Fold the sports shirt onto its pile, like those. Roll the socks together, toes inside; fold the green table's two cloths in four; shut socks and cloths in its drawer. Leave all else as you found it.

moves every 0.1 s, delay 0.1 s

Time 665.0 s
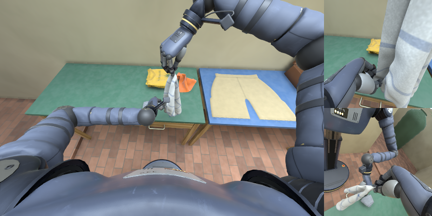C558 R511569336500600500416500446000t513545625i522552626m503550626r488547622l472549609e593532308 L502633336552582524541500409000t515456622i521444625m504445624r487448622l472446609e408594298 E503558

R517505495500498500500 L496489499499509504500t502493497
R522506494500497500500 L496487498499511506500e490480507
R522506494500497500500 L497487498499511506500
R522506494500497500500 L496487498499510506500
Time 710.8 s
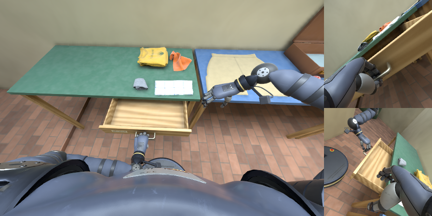C558 R567614326500600499400500505074t515502625i521591626m504591625r487592622l473591609e635552264 L477669298502588547495547412000t516456622i522445624m505446623r487444622l472440609e398613259 E503558

L499499490e500500499
L499499490
L499499490
L499499490
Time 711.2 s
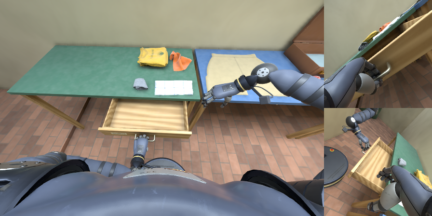C558 R567614326500600500400500505074t515502625i521591626m504591625r487592622l473591609e635552264 L477669295502588547495547412000t516456622i522445624m505446623r487444622l472440609e398613258 E503558

L499499490
L499499490
L499499493
hold
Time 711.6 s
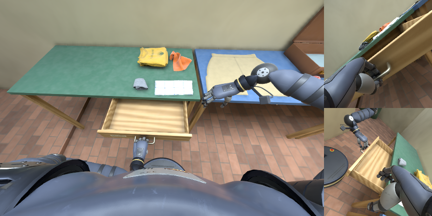C558 R567614326500600499400500505074t515502625i521591626m504591625r487592622l473591609e635552264 L477669291502588547495547412000t516456622i522445624m505446623r487444622l472440609e397614256 E503558

hold
Lt501485494i499510497m500502500
Lt500495498i499503499m500501500r500501500l500501500
Lt500501500i500499500m500499500r500499500l500499500
Lt500502500i500498500m500497500r500498500l500498500
Lr500498500l500498500
hold
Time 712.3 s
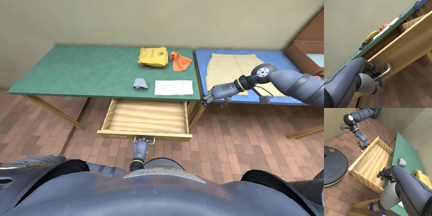C558 R567614326500600500400500505074t515502625i521591626m504591625r487592622l473591609e635552264 L477669291502588547495547412000t516459623i522443624m505445624r487443622l473439609e397614256 E503558

Lt500503500i500497500m500497500r500497500l500497500
Li500497499
Lt500502500i500497499
Lt500504500i500499500m500498500r500496500l500497500
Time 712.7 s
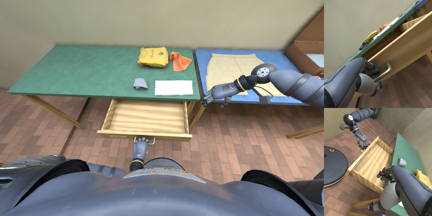C558 R567614326500600500400500505074t515502625i521591626m504591625r487592622l473591609e635552264 L477669291503588547495547412006t516462623i522440624m505441624r487440622l473436609e397614256 E503558

Lt499508501i500496501m500495501r500494500l500496500
Lt499509501i499496501m499495501
Lt499507501i499496501m499496501r501497500
Lt500504501m499498501
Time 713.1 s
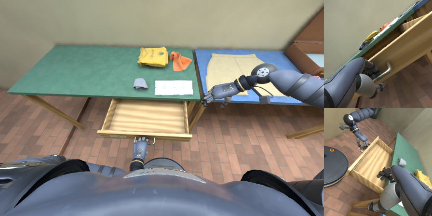C558 R567614326500600500400500505074t515502625i521591626m504591625r487592622l473591609e635552264 L477669291503588547495547412018t515469623i521436625m504436625r487434622l473432609e397614256 E503558

Lt500505501i500496501m500496501r500497500l500497500
hold
L500499501i500497500
Lt500501500
hold
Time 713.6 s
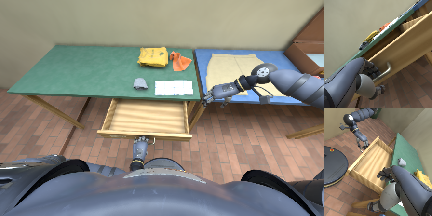C558 R567614326500600500400500505074t515502625i521591626m504591625r487592622l473591609e635552264 L477669291503588547495547412027t515474624i521432626m504432626r487431622l473429609e397614256 E503558

Lm500499500
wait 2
R499500505m500501500 L500491497t500501500m500498500
R498500510t500499500i500501500r500501500 L500481495i500499500m500497500r500499500l499499500
R497500512 L500478494m500498500
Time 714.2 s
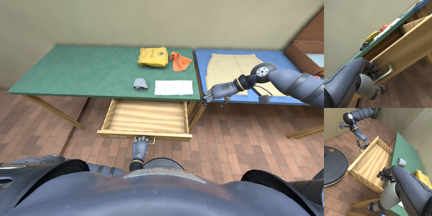C558 R567614328500600500400500505075t515502625i521591626m504592625r487592622l473591609e634552265 L477666290503588547495547412028t515475624i521432625m504431625r487431622l473429609e397613256 E503558

R497500513 L500478496t500503500i500497500m500498500r500497500l500497500e495496502
R495501517 L501477502497505501500l500498500e491491509
R493503522 L503477509494509502500t500504500i500496500m500497500r500497499l500496500e486486515
R491505524 L504477513493511502500e484483517
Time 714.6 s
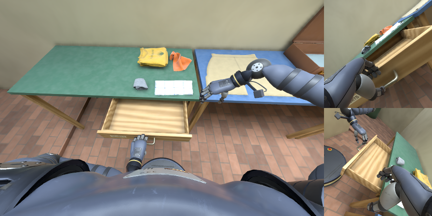C558 R565614334500600499400500505076t515501625i521592626m504592625r487593622l473591609e632552271 L477656290504590544491544411033t515477624i521429625m504429625r487428622l473427609e394611257 E503558

R491505524 L504476513493512501500t500503500i500497500m500496500r500496500l500496500e485480518
R491504523 L503476513493512501500i500498500
R491504523 L504476512492512502500t500504500i500497500m500497500r501496500l500497500
R491505523 L504476512492512502500m500498500
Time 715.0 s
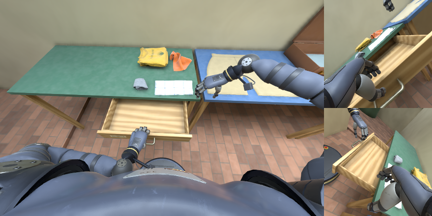C558 R561616344500600499400500505076t515501625i521592626m504592625r487593622l473591609e627554280 L479647295508594533474534410040t515480624i521426625m504425625r487425622l473422610e388603264 E503558

R491505523501500500500 L505478514493512501500t500504500i500497500m500497500r500497500l500497500
R489504520 L509483517495513502500
R487504517 L514488520496514503500t501503500i500497500m500497500r500497500l500497500
R486505514500499500500e486500516 L516491522497515503500i500497500e504483528
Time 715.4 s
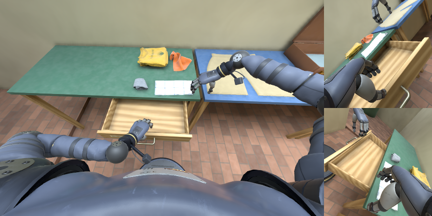C558 R557619353500600500400500505076t515501625i521592626m504592625r487593622l473591609e621556288 L482639301510597522456524413047t514484624i521422625m504422625r487421622l473419610e385595272 E503558

R486505514 L516492524497515502500t500503500i500496500m500497500r500497500l500497500e504481528
R486504515 L516492524497515502500e505481527
R486505514501499500500 L516492523497515503500t500504500i500497500m500496500r500497500l500497500
R486505513 L516492523497515503500
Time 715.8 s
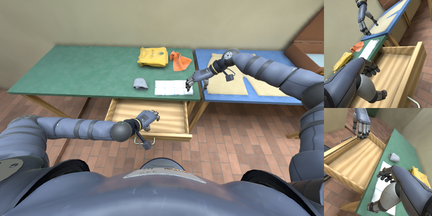C558 R550620359500600499400500504076t515501625i521592626m504592625r487593622l473591609e614557295 L489635311510598516437519425053t515487624i521419625m504419625r487418622l473416610e387587284 E503558

R486505513 L516492523497514502500t500504500i500497500m500497500r500497500l500497500
R486505514 L516492523497514502500m500498500r500497500
R485505514500499500500 L516492523497515503500t500503500i500496500m500497500r500496500l500497500
R485505514 L517492523497515503500
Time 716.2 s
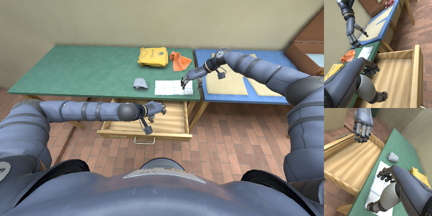C558 R545623365500600500400500503076t515501625i521592626m504592625r487593622l473591609e607559300 L496632320508599509421512439060t515491624i521416625m504416625r488415622l473413609e391579295 E503558

R486504514 L517492523497515502500t500503500i500497500m500496500r500497500l500497499e517474525
R486504514 L516492522497515502500i500498500
R486505513500499500500 L516492523497514503500t500503500i500498500m500497500r500497500l500498499
R484505509 L517495523498514502500r500498500
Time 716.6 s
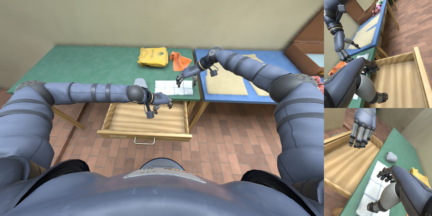C558 R538625371500600500400500502076t515501625i521592626m504592625r487593622l473591609e599561306 L503629330506600503409506458067t515494624i521412625m504412625r488412622l473412609e399569306 E503558

R483505504 L519498523499514501500t500502500i500498500m500498500r500498500l499496499
R482504502 L519500523500513501500t500502500
R482504501e489499505 L519501522500513502500t500502500i500498500m500498500r500498500l499495498
R482504502 L519502522500513502500t500502500
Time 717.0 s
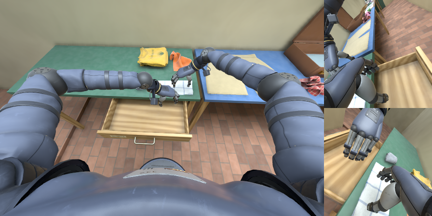C558 R531627373500600499400500502076t515501625i521592626m504592625r487593622l473591609e592563309 L511628340503600501403503477071t515496624i521410625m504410625r487410622l473409609e409562314 E503558

R482504502 L519502523500514502500t500502500i500498500m500498500r500498500l500497499
R481504502 L518502523500514502500
R483504502 L518501521500513501500
R489502501 L511500513
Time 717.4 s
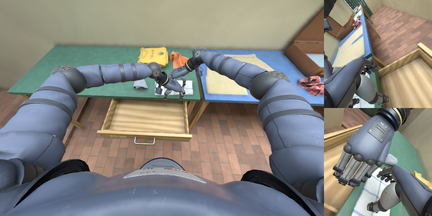C558 R523629374500600499400500502076t515501625i521592626m504592625r487593622l473591609e586563311 L519629350500600500400500497075t515498624i521408625m504408625r487408622l473407608e423564318 E503558

L504500504501503500500
hold
hold
hold
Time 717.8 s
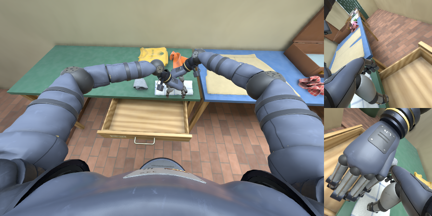C558 R521629375500600499400500502076t515501625i521592626m504592625r487593622l473591609e584564312 L521629352500600500400500502075t515498624i521408625m504408625r487408622l473406607e428566319 E503558

hold
B504500500
B516500500
B531500501
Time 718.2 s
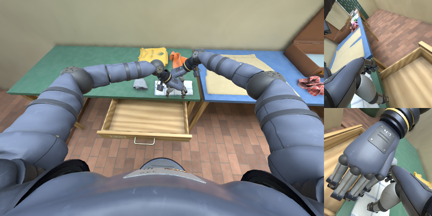C558 R521629375500600500400500502076t515501625i521592626m504592625r487593622l473591609e584564312 L521629352500600500400500502075t515498624i521408625m504408625r487408622l473406607e428566319 E503558

R501503504500500500500 B542500503
B544500504
B538500503
R499498497 B525500502
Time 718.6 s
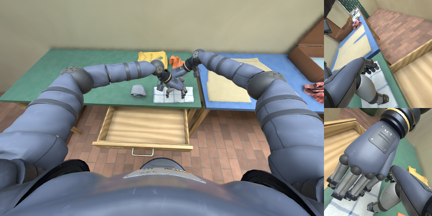C559 R521630374500600500400500502076t515501625i521592626m504592625r487593622l473591609e584564308 L521630351500600500400500502075t515498624i521408625m504408625r487408622l473406607e427566316 E503558

hold
hold
hold
hold
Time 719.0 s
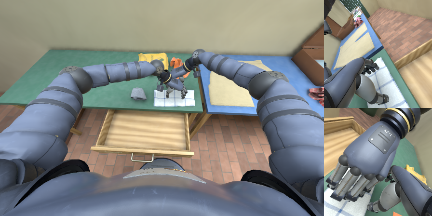C559 R521629373500600500400500502076t515501625i521592626m504592625r487593622l473591609e586563310 L521629350500600500400500502075t515498624i521408625m504408625r487408622l473406607e427565317 E503558

hold
hold
hold
hold
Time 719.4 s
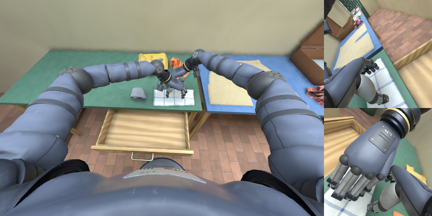C558 R521630374500600500400500502076t515501625i521592626m504592625r487593622l473591609e584564310 L521630351500600500400500502075t515498624i521408625m504408625r487408622l473406607e427566318 E503558

hold
hold
R500507501 L500506501
R500512501 L500512501
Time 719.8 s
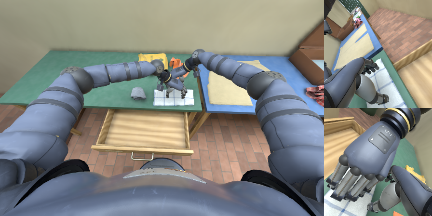C558 R521629375500600500400500502076t515501625i521592626m504592625r487593622l473591609e585564312 L521629352500600500400500502075t515498624i521408625m504408625r487408622l473406607e428566320 E503558

R500513500 L500514500
R500512500 L500513500
R500513500500500501500 L500513500500500499500
R500514500 L500513500
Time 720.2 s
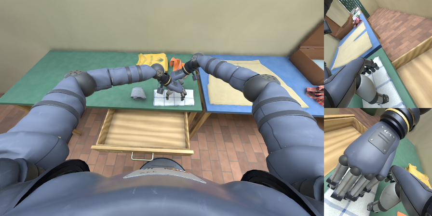C558 R521635375500600500400500502076t515501625i521592626m504592625r487593622l473591609e583567312 L521635352500600500400500502075t515498624i521408625m504408625r487408622l473406607e429569319 E503558

R501514500 L500514500
R500512501 L500513500
R500510500 L500510500
R500509500 L500508500
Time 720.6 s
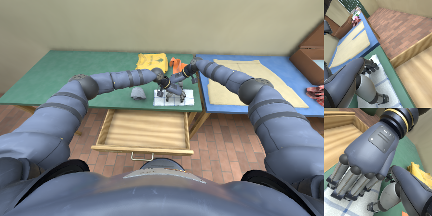C558 R521641375499600500400499502076t515501625i521592626m504592625r487593622l473591609e581571311 L521641352501600500400501502075t515498624i521408625m504408625r487408622l473406607e429573318 E503558

R500508500 L500508500
R500507500t500502500m500499500r500495500l499499500 L500508500
R500504500t501507500i500497500m500498500
Rt501512501i500495501m500496500
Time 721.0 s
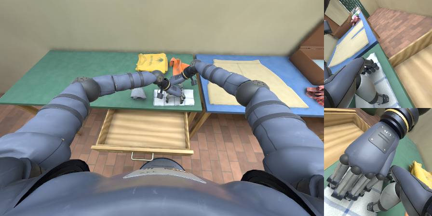C558 R521644375499600500400499502076t515502625i521592626m504592625r487591622l473589609e579573311 L521644352501600500400501502076t515499624i521408625m504408625r487408622l473406607e430575317 E503558

Rt501510500i500495500r500497500l500501500
Rt500506500m500497500r500497500l500501499
Rt500501500r500496500l500500499
Rt500501500i500499500m500497500r500495500l500497499
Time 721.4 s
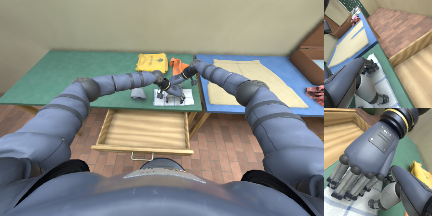C558 R521644375499600500400499502063t515510625i521587626m504588625r487586622l473587610e579573311 L521644352501600500400501502075t515499624i521408625m504408625r487408622l473406607e430575317 E503558

Rt500500499m500497500l499497500
Rr500497500
Rr500498500l500498500
Ri500499499m500498500r500498500l500498500 Lt501501500
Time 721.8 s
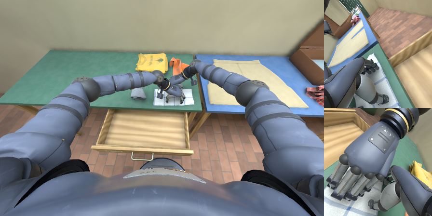C558 R521644375499600500400499502061t515509624i521586626m504586625r487581622l472583609e579573311 L521644352501600500400501502075t515499624i521408625m504408625r487408622l473406607e430575317 E503558

Rr500498500l500498500
Lt501499500r500504500l500504501
Rt500498500i500502500m500501500r500502500l500503500 L500501500t500492500i500503500m500502500r500506500l500506502
R500501500t500497500i500503500m500503500r500507500l500507500 Lt500486501i500507501m500504500
Rt500496500i500503500m500504500r500509500l501508500 Lt501481500i500510501m500506500
R500501500500500501500i500502500m500504500l501503500 L500502500t501482499i500509500m500506499r500503500l500503500
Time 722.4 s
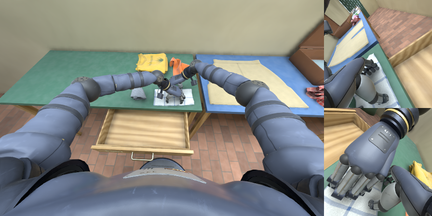C558 R521644375499600500400499502063t515508624i521586625m504585625r487582622l472585609e579573311 L521644352501600500400501502070t515495625i521411626m504409625r487413622l473411609e430575317 E503558

Rt500497500l500502499 Lt501489499m500505500r500504500l500504500
Rt500497501 Li500506499m500506500r500508500l500508500
Li500506499m500507500r500510500l500509500
Rt500500501i500498500m500498500r500498500l499502499 Lt499500500i500504500
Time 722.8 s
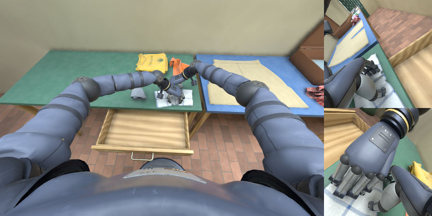C558 R521644375498600500400498502068t515505624i521588625m504589625r487589622l473588610e580573311 L521644352501600500400501502047t516480624i521419626m504416625r487417622l473416609e430575317 E503558

Rt500502500m500499500r500496500l500499500 Lt500504500i500499500m500501500r500501500l500500501
Rt500510500i500495500m500498500r500494500l500498499 Lt500510500i500493500m500495500r500493500l500493501
Rt501516499i500492500m500497500 L500502500500500499500t500513500i500491500m500492500r500489500l500492500
Rt501519499i500491500m500496500l499499499 Lt500513500i500491500r500491500l500492499
